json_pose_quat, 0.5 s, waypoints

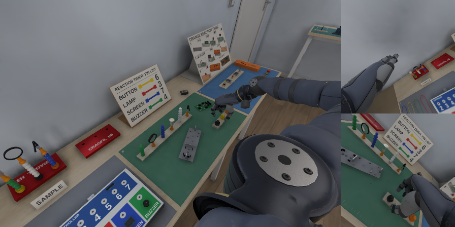R 295 -643 66, 0 0 -100, 99 15 0, 24, tips 15 20 125, 15 73 125, 6 43 74, -10 40 66, -22 39 60. L 468 58 483, 0 0 -100, -100 0 0, 29, tips 56 -104 74, 27 -143 97, 5 -153 102, -18 -145 97, -40 -123 85. Base. Head -50 42. Camera 104 -64 602, 48 -56 -67, -76 -65 0
{"right": {"position": [0.295, -0.643, 0.066], "rotation": [0.001, -0.651, -0.759, 0.002], "gripper": 0.024, "thumb": [0.015, 0.020, 0.125], "index": [0.015, 0.073, 0.125], "middle": [0.006, 0.043, 0.074], "ring": [-0.010, 0.040, 0.066], "little": [-0.022, 0.039, 0.060]}, "left": {"position": [0.468, 0.058, 0.483], "rotation": [0.000, 0.707, -0.707, 0.000], "gripper": 0.029, "thumb": [0.056, -0.104, 0.074], "index": [0.027, -0.143, 0.097], "middle": [0.005, -0.153, 0.102], "ring": [-0.018, -0.145, 0.097], "little": [-0.040, -0.123, 0.085]}, "base": [0.000, 0.000, 0.000], "head": [-0.867, 0.740]}

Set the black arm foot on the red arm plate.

{"right": {"position": [0.298, -0.643, 0.027], "rotation": [-0.004, -0.651, -0.759, 0.006], "gripper": 0.009, "thumb": [0.015, 0.031, 0.125], "index": [0.016, 0.063, 0.126], "middle": [0.006, 0.044, 0.074], "little": [-0.021, 0.039, 0.059]}, "left": {"position": [0.468, 0.058, 0.484], "gripper": 0.030, "thumb": [0.057, -0.104, 0.074], "ring": [-0.017, -0.145, 0.097], "little": [-0.040, -0.124, 0.084]}}
